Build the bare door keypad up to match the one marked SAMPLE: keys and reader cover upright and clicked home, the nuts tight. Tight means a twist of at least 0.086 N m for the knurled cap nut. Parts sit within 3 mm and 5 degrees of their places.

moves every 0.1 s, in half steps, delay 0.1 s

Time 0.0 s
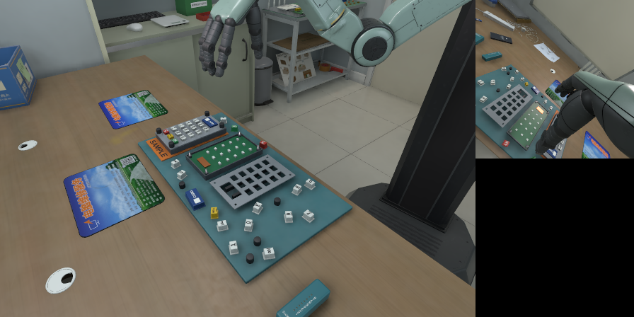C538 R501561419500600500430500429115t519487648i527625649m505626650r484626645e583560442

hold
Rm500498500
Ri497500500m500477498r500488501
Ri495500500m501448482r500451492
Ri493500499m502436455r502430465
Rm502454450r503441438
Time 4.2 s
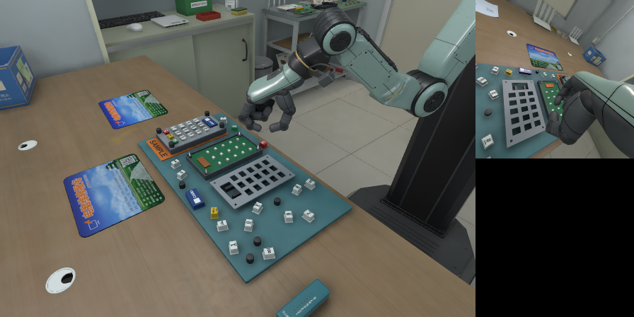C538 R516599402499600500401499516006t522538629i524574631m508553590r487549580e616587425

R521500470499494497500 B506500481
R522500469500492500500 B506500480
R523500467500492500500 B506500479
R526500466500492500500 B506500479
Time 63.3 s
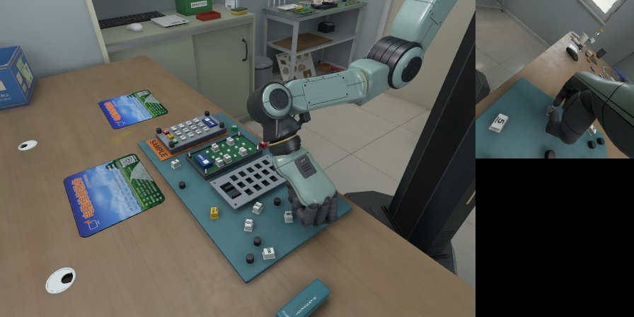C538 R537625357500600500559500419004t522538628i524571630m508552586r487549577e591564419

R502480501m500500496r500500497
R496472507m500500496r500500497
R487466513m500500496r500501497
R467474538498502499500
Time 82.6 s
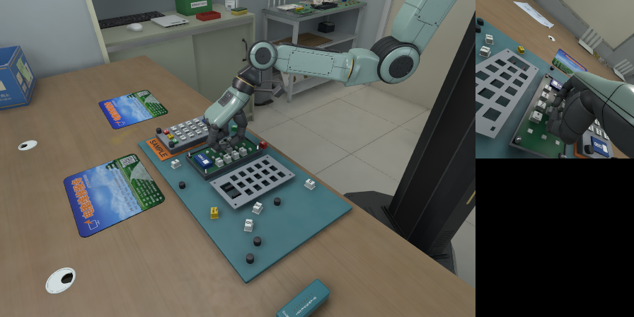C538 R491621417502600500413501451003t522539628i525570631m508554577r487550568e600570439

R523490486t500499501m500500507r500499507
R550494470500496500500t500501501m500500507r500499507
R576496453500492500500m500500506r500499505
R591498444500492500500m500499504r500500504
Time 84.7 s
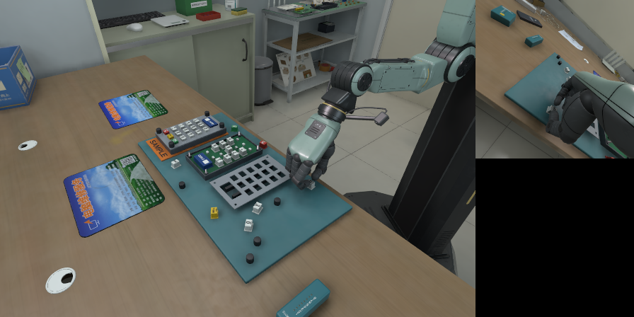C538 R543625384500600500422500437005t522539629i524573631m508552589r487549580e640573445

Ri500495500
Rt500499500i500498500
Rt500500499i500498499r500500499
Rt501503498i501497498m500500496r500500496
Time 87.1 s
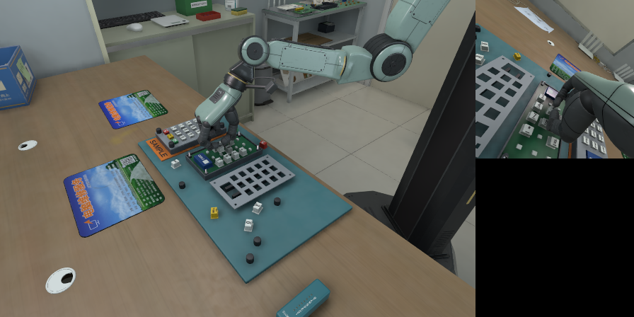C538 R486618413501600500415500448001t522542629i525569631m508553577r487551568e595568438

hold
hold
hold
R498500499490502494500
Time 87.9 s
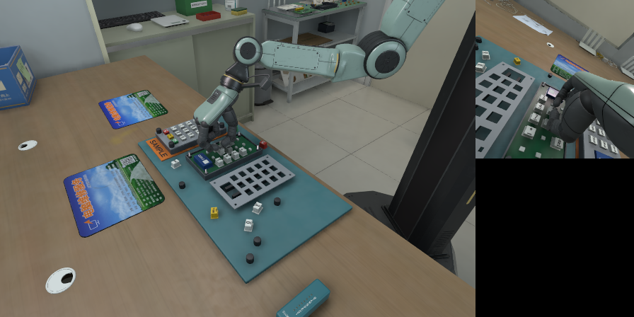C538 R486620413509599487414501449001t522542629i525569631m508553577r487551568e591567439

R500504500
R500504500
R500506500
R500508500
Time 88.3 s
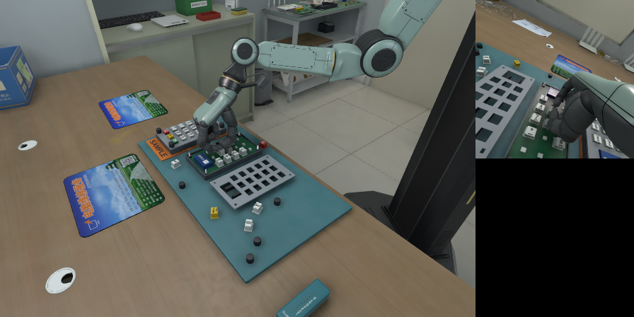C538 R486621413511598483414501450001t522542629i525569631m508553577r487551568e589566440

R500508500
hold
R500502500
hold
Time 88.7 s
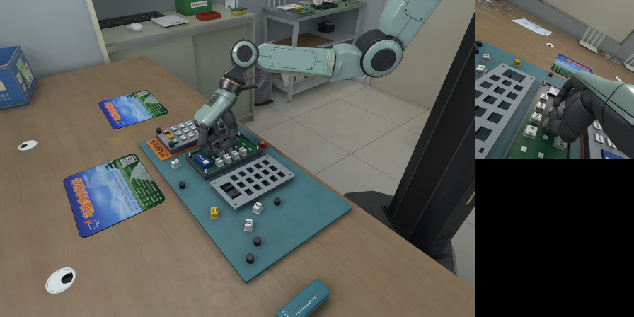C538 R486622413511598483414501450001t522542629i525569631m508553577r487551568e590566440

R500500500
Rt500503499i500497499
Rt500501500i500499500
R500498500t500499500i500501500
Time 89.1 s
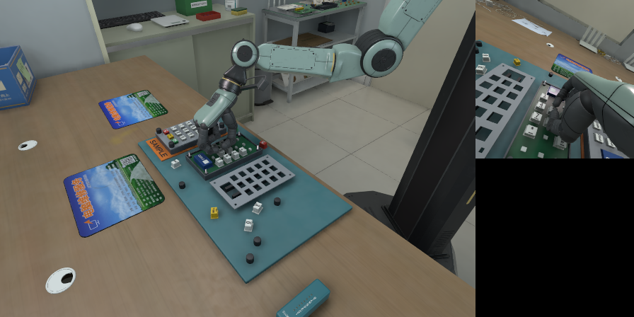C538 R486622413511598483414501450001t522541629i524569631m508553577r487551568e590566440

hold
R500496500t500498500i500502500
R500494500t500496500i499505500m500499505r500499504
R498492499503500502500t500494500i499507500m500499508r500499506
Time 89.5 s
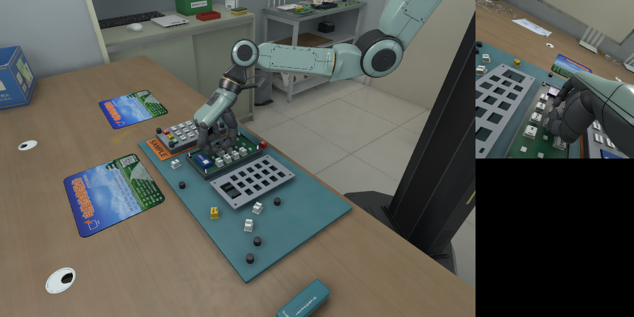C538 R486621413511598483414501450003t522540629i525571631m508553577r487551568e590566440

R490494489512500522500t500496500m500499509r500499506
R483496482522502540500m500500507r500499506
R490504486517502529500m500500505r500499505
R497512493r500499504
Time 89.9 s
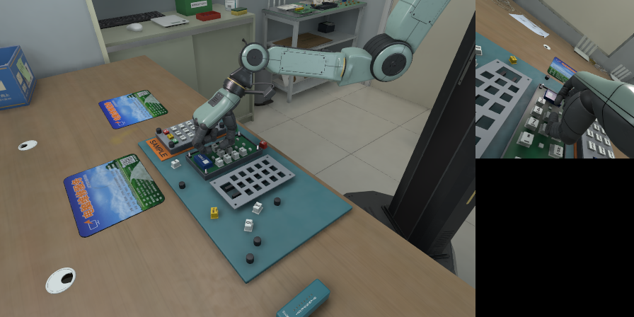C538 R483620411494600494414491450010t522536629i524577631m508552587r487549576e595568438

R498516499501500503500
R500516500r500500501
hold
R501506498
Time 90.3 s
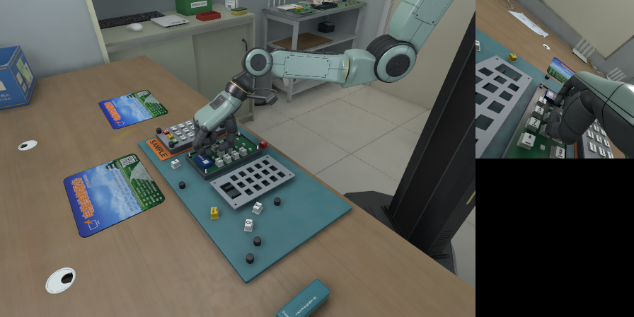C538 R483622411491599495414490450010t522536627i524577631m508552589r487548579e597569438

R498498499
R499488502t500499502
R504482509500506500500
R511482524501518498500t501500500
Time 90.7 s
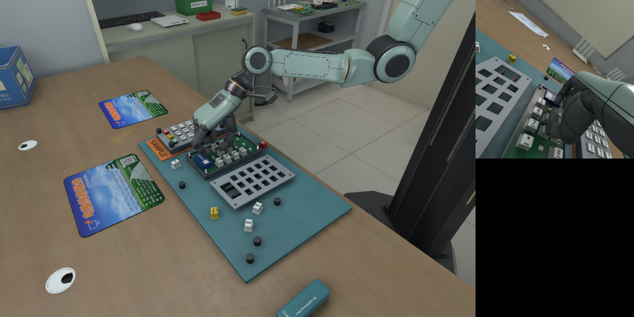C538 R482620411491599495414490450010t522535629i524577631m508552589r487548579e597569438

R520484555502540497500t500500499
R525486584501560494500
R530492599501570494500
R534498604503572492500
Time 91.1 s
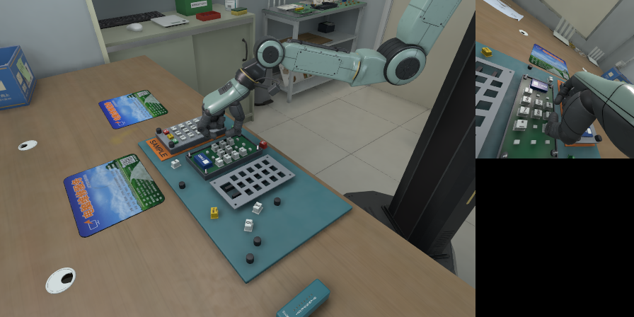C538 R488617425494600498402493483010t522535629i524577631m508552589r487548579e604571439

R534502604501572491500
R530506599501570491500
R521518569501550494500
R509526534502524497500
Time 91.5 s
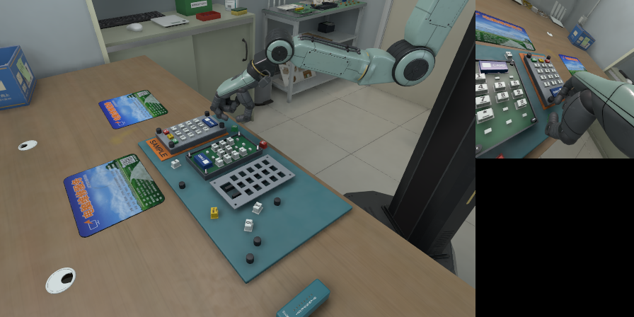C538 R495618447499600499406499535010t522535629i524577631m508552589r487548579e611572440

R503524511
R501516503503502499500
R500510500
hold
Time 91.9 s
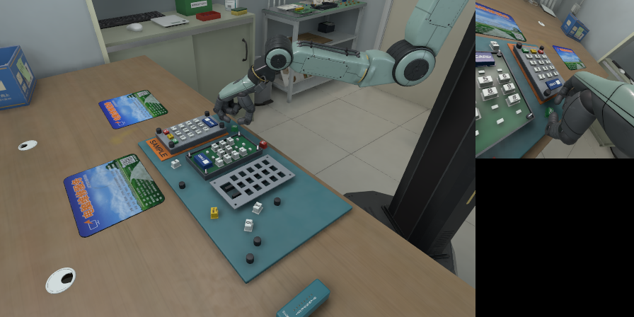C538 R496622450500600500409500541010t522535629i524577631m508552589r487548579e611572440

R500502500
hold
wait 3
R500510500
R500520500
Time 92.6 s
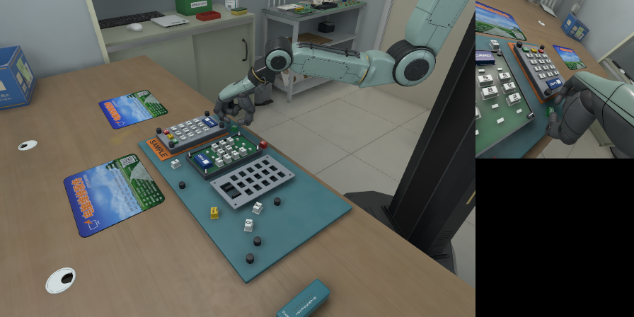C538 R496623450500600500409500541010t522535629i524577631m508552589r487548579e611572440

hold
R502504501
hold
hold
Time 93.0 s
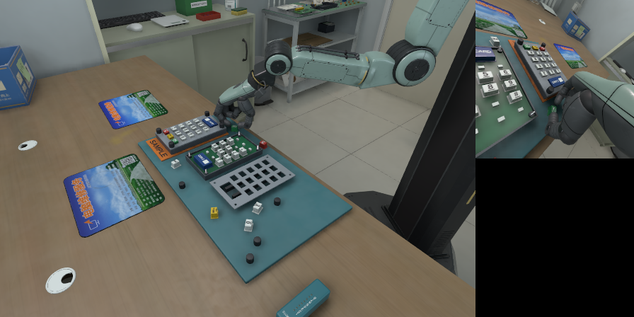C538 R496625450500600500409500541010t522535629i524577631m508552589r487548579e612573440

Rt500502500i500498499
Rt500505500i500495500
hold
Ri500495500
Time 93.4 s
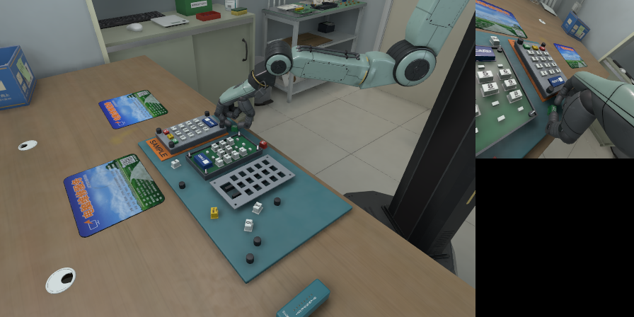C538 R496625450500600500409500541006t522538629i524574631m508552589r487548579e612573440

Ri501495500
Rt500496500i500499499
Rt500499499i500498498m500500499r500500499
Rt501502498i501497497m500500496r500500496
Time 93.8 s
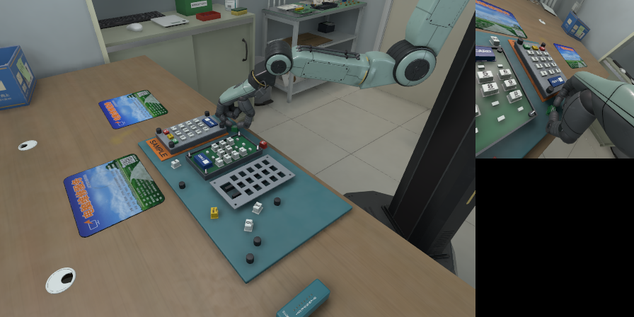C538 R496625450500600500409500541005t522538629i524571631m508552589r487548579e612573440

Rt501504499i501495499
Rm500500496r500500496
Rt500504499m500500496r500500497
R501500498m500500496r500500497
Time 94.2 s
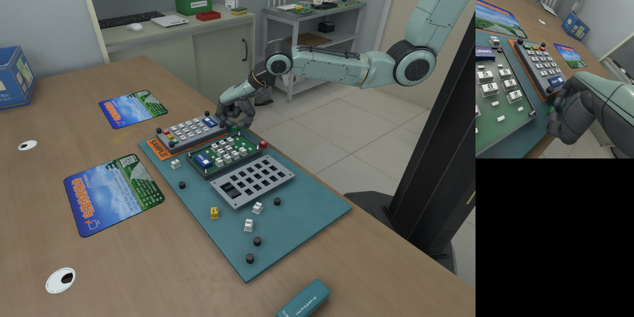C538 R496625450500600500409500541004t522537629i525570631m508552584r487549575e612573440

Rm500500496r500501497
R500498500m500500496r500501497
R500490500
R500478500498502499500m500501498r500501497
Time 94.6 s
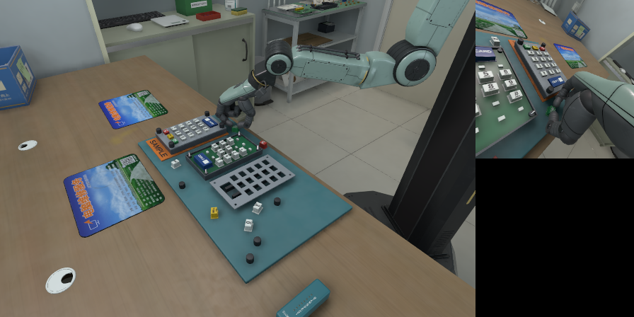C538 R496625450500600500409500541004t522537629i525570631m508552579r487549571e612573440

R500464496498504499500
R501460491500508500500
R503468476500522500500
R505480458500538500500
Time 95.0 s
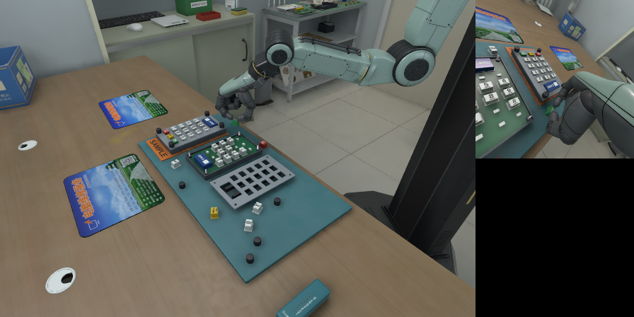C538 R497617448500600500411500546005t522537629i525570631m508553578r487550568e611572440

R508492446501548498500
R511500441501554498500
R509504444500552500500
R507508450500544500500
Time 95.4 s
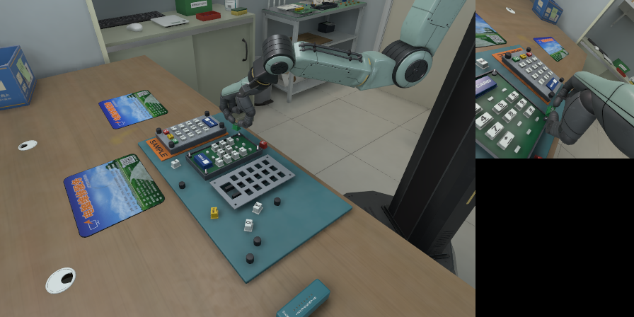C538 R498616436499600500434500575005t522537629i525570631m508553578r487550568e606571435

R505512470501526498500
R503514488499510497500
R501512498
R500508500
